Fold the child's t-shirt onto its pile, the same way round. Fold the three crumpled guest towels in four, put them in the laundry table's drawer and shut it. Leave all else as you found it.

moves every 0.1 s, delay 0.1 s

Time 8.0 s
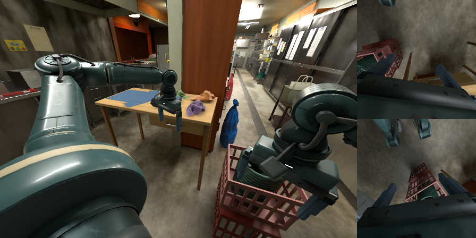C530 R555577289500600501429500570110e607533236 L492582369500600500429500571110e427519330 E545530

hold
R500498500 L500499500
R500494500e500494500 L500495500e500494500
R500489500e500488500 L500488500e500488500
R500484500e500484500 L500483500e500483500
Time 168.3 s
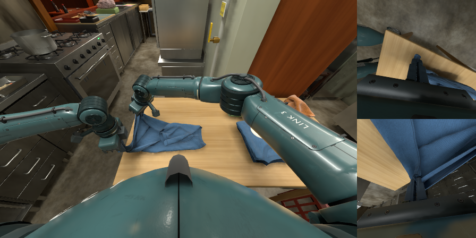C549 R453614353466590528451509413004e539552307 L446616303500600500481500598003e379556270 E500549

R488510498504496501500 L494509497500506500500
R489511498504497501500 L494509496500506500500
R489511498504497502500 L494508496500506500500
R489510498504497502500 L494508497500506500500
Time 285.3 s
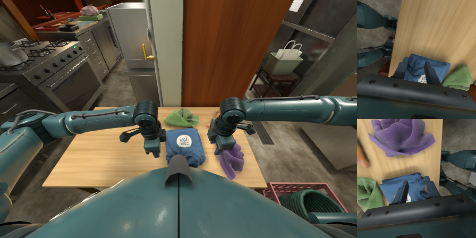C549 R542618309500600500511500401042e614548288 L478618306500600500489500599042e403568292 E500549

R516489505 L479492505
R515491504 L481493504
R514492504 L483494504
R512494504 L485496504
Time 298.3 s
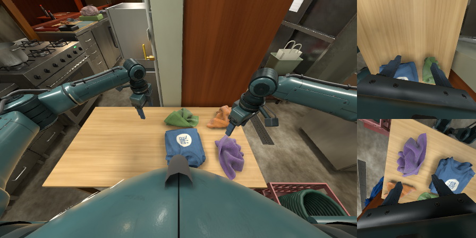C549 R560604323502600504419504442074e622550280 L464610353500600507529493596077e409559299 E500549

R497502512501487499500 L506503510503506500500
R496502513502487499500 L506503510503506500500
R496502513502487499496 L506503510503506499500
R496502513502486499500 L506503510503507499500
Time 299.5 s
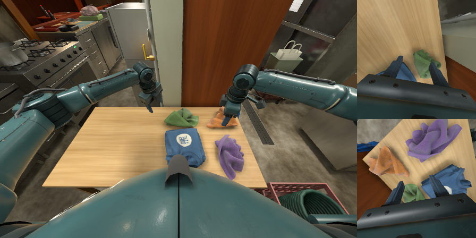C549 R555607341502599513473513404062e613550289 L472614367506598521556479580069e416561302 E500549

R495504514502483499500 L507504509504508499497
R494504515503483498500 L507504509504508499500
R495504515503483497496 L507504509504508500500
R494504514502483497500 L507504508504507500500
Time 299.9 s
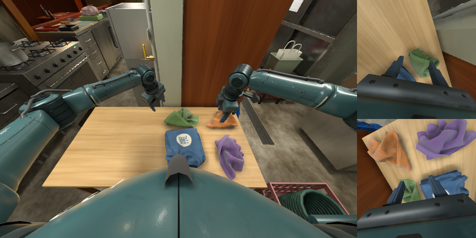C549 R553609347501599517499517401058e610551292 L475616371510596526565474571066e419562303 E500549

R495504514502485497500 L507504507503507499500
R497502509501491498500 L504503504502505500500
hold
hold
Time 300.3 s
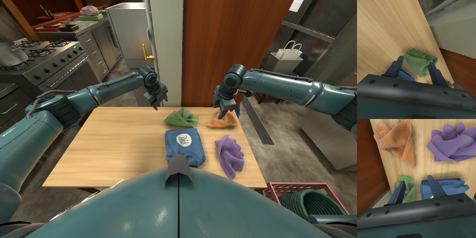C549 R551610352501598519518518403058e608551294 L478618373512595528571472564066e420563303 E500549

R500500499
L500500500
hold
R499502503501496499500 L502501501501501499497
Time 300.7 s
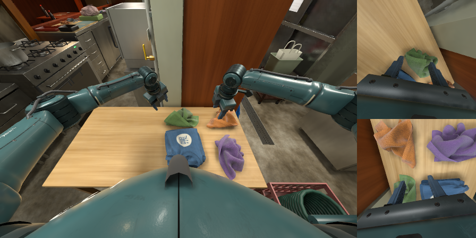C549 R551610352501598519518518403058e608551294 L478618373512595529571472564066e420563303 E500549

R496503509502489497500 L505503504502504498500
R494505513502484496497 L506505506503507499500
R494506514502483496500 L507505506504508499500
R494506514502483496497e490499507 L507505505504508499500
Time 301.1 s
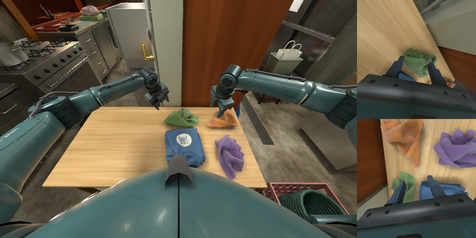C549 R549612357502598522538519410055e604552296 L480620375516594531576468556063e421564303 E500549

R494506514503483496500e490499507 L507504505504508500500
R494507513503484496500e491500506 L507504504504507500496
R494508513502484496500 L507505503504507500500
R494507513502484496497 L506505503505507501500
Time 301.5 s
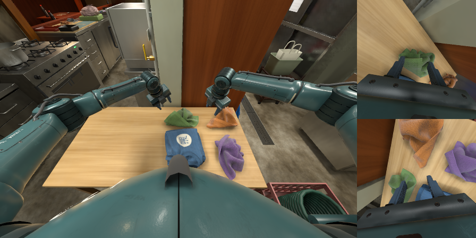C549 R546615363503597526561519423053e600552299 L483622377520591535582465545059e422566303 E500549

R494509512502485495500 L506506503505507501500
R493509512502485496500 L506505503504507501500
R494509512502485496500 L505505503504507501500
R494510512502485496500 L506505503504507501497
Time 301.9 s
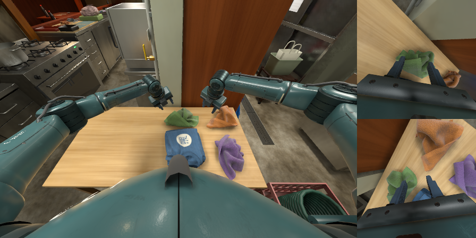C549 R543619368503596529579516440050e595554301 L486624379523589539587463533059e423567303 E500549

R493511512502485496500 L506505502504506501500
R493511511502486497496 L505505502504506501500
R493511511502487497500 L505505502504506501500e501499501
R493511511502487497500 L505505502504506501500
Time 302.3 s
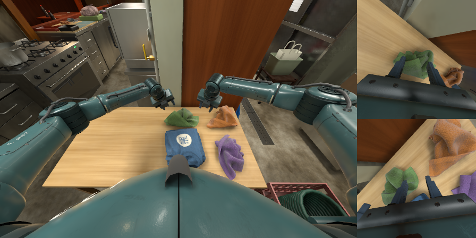C549 R540624373501595532591513459046e591556303 L488626380525587542590463523056e423568303 E500549

R493511510501487497500 L505504502504505501500
R494512509501488496500 L504505501503505501496
R493513509502489496500 L504505501503505501500
R493515509502489497496 L504504501503505501500
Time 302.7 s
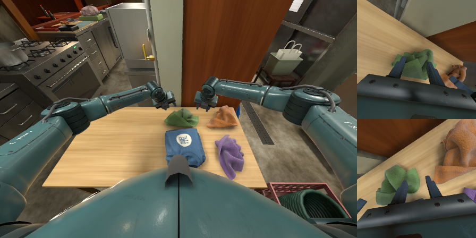C549 R537629378501594534597508477046e585559305 L490628381527585544592464513052e424569303 E500549

R492518508502490497500 L504504501503505501500
R492521508502491497500 L503504501503504501500
R492523507501491497500 L503504500503504501500
R492522507501492497500 L503503500502504500500
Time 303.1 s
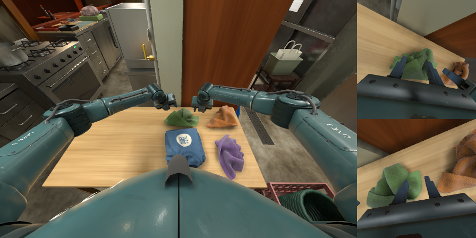C549 R534639381500593536600503492042e578564305 L492630381529584546594465505052e425570302 E500549

R492520506501492497500 L503503500502504500500
R494515504501494498497
R498507502501498499500 L500501500
hold
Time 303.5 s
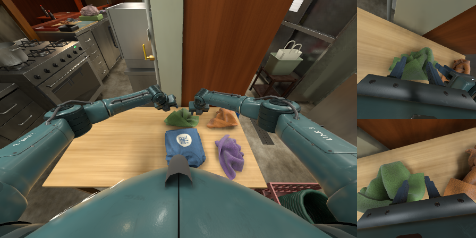C549 R531645383500593538600500501039e572567305 L492631381530583547594465501052e425570302 E500549

hold
R500499500
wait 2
L500500500499497499500
R500501500 L500500499497494498497
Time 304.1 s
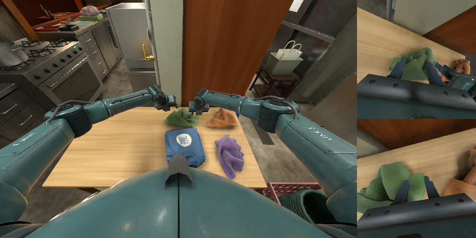C549 R531645383500593538600500500039e573567306 L492631381530583547594465502052e425570302 E500549

R500502501 L500500499496493497500
L500500499496492496500
R500502500 L500500499495491495500
L501500499495490495500
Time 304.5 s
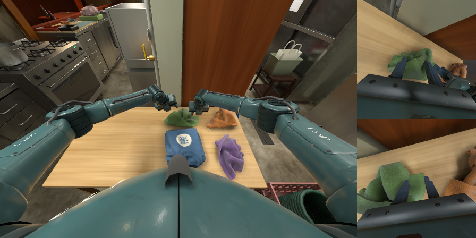C549 R531645383500593538600500500039e572568305 L492631380529584545591460515049e426571302 E500549

R500502500 L500501499494490496500
R500502501 L500501499494489495500
R500502501 L501500499494488494500
R500502500500500500497 L500500499494488495497
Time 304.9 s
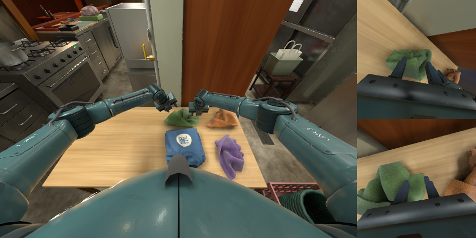C549 R532646384500593538600500500039e571568305 L492631380529586543583456533049e427572302 E500549

R500503500 L500500499493487495500
R501503500 L500500499493487494500
R500502500 L500501499493487493500
R501502500 L500501499493486493500
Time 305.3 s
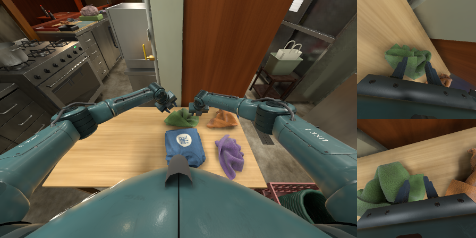C549 R532647383500593538600500500036e571569305 L492631379529587539570453553046e428573302 E500549

R500503501 L501501499493486494500
R501503501 L501501500492486494497
R500502500 L501501500492486494497
R500502500500500500497 L500502500493486494500
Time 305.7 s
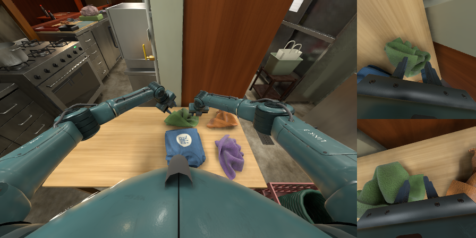C549 R532649384500593538600500500036e570569305 L493632379529589535552454572043e430574302 E500549

R500502501500500500497 L500502500493487493500
R500502501 L500502500493487493500
R500503500 L501502500493487494500
R500503500 L501502499493487494500
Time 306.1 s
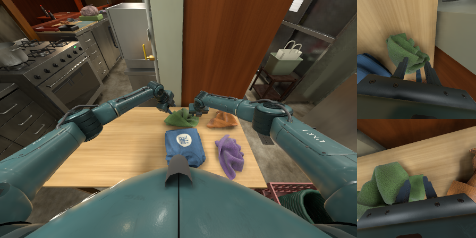C549 R532650384500593538600500500033e570570305 L493633379532589532531459586043e432575302 E500549

L500502499493487494500
R500502500 L500502500493487495497
R500503500 L501502501494488495497
L501502500494489495500
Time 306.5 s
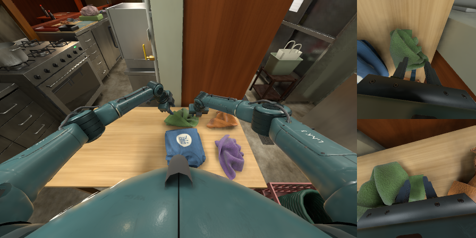C549 R532651384500593538600500500033e569571305 L493634379533590529509467594040e433576302 E500549

R500502501 L501502500494489495500
R500502501500499500497 L501504500495490495500e501499501
R501502500 L501508501497494497500e503500501
R501501500e500497501 L501512502498497499500
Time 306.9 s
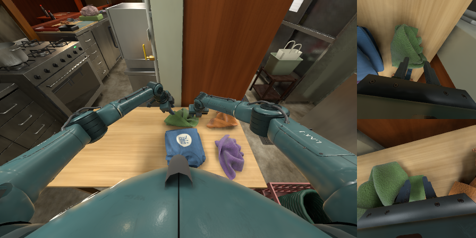C549 R532651384500593538600500501030e568571305 L494635379536590527492474596040e434576302 E500549

R500501500 L504519503499498499500
R500501501 L504522503
L502515502
R500500500
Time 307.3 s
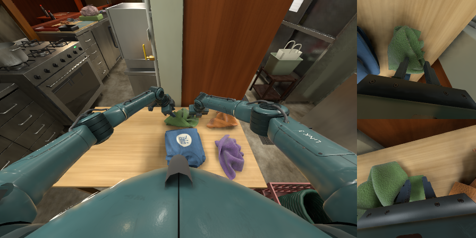C549 R532652384500593538600500501030e568571305 L495643380536589526490476597040e440578301 E500549

hold
hold
L500500500
L501501500
L501503501
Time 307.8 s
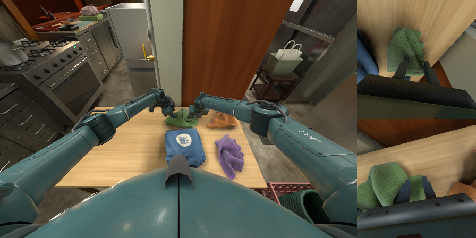C549 R532652384500593538600500501030e568571305 L495644380536589526490476596040e440578301 E500549

L501503500500500500493
L501502499
L500501498500500500492
L500501497
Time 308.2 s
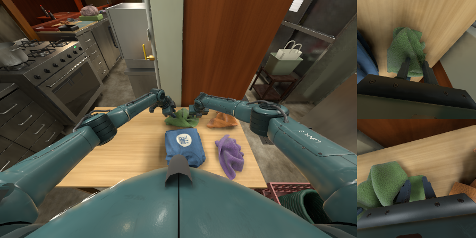C549 R532652384500593538600500501030e568571305 L496644380536589526490476596028e441579301 E500549

L500501497500500500494
L501502497
L501502497500500500492
L500501496
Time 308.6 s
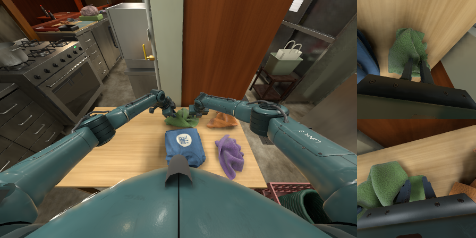C549 R532652384500593538600500501030e568571305 L496645379536589526490476596015e439579301 E500549

L500501496500500500495
L500501497
L500501498500500500497
hold
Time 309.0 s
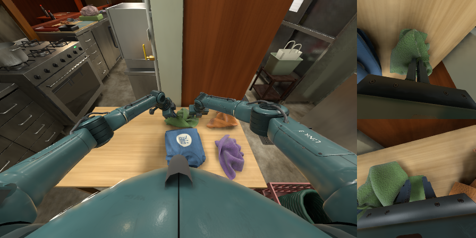C549 R532652384500593538600500501030e568571305 L496645377536589527490475596004e438580300 E500549

hold
hold
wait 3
R499502501
R499503502
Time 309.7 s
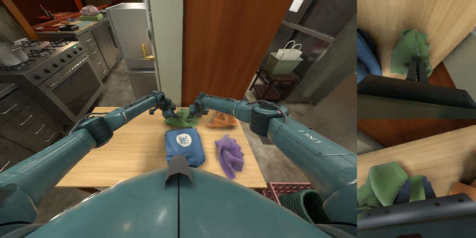C549 R532652385500593538600500501030e567571305 L496645377536589527490476596004e438580300 E500549

R499503502
R500502501
R500502501
R500502501
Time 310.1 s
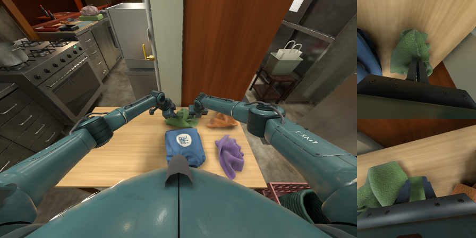C549 R532653385500593538600500501030e566572305 L496645377536589527490475596004e438580300 E500549

R500502501
R500502501
R500503501
R500503501
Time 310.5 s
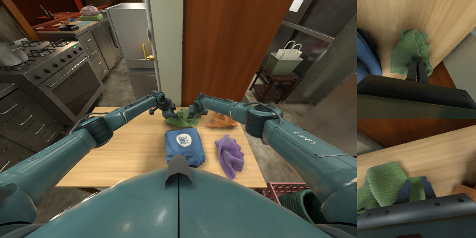C549 R532654386500593538600500501030e564572305 L496645377536589527490475596004e438580300 E500549

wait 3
R500503500
hold
R500503500500501500497
hold
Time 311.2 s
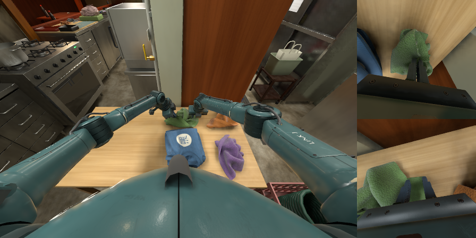C549 R532654386500593538600500501029e564573305 L496645377536589527490475596004e438580300 E500549

R499503500
hold
R500503500499500500497
hold
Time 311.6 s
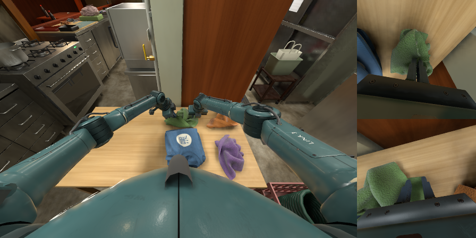C549 R531654386500593538600500501024e563573305 L496645377536589527490475596004e438580300 E500549

R500503500
hold
R500503499500500500497
R499503499
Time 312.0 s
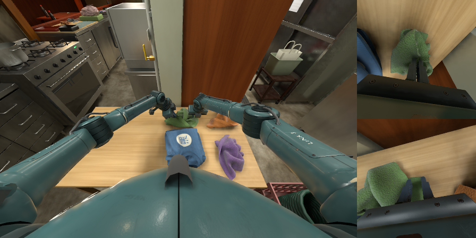C549 R531654386500593538600500501022e563573305 L496645377536589527490475596004e438580300 E500549

hold
hold
R499504500500500500497
hold
hold
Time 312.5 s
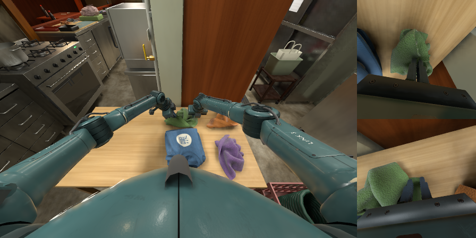C549 R531654386500592538600500501019e563573305 L496645377536589527490475596004e438580300 E500549

R500503499
R499503499499500500497
hold
R499504499500500500497
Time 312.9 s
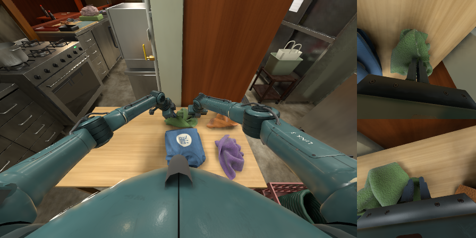C549 R531654386500593538600500500016e562573305 L496645377536589527490475596004e438580300 E500549

hold
R499504499499500500497
hold
hold
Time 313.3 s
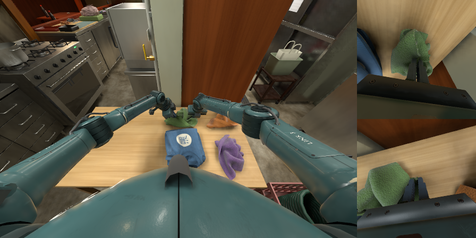C549 R531654386500593538600500500011e562573305 L496645377536589527490475596004e438580300 E500549

hold
R499503499500500500496
hold
R500504499499500500497
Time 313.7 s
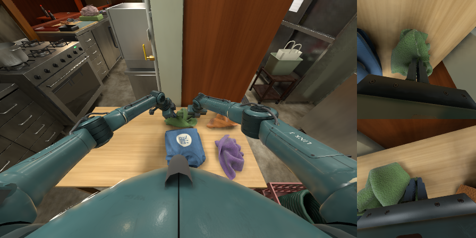C549 R530654386500592538600500500005e562573305 L496645377536589527490475596004e438580300 E500549

hold
hold
hold
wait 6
R501499498500503502500 L499495500
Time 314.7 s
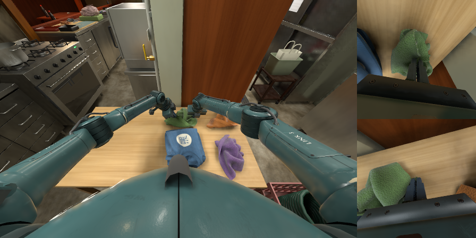C549 R530654386500593538600500501004e561573305 L496645377536589527490475596004e438580300 E500549

R501492496499506504500 L498489500500500501500
R502486495499508505500 L496486500
R502482496500509505500 L496484499500500501500
R502481495499509505500 L496482499
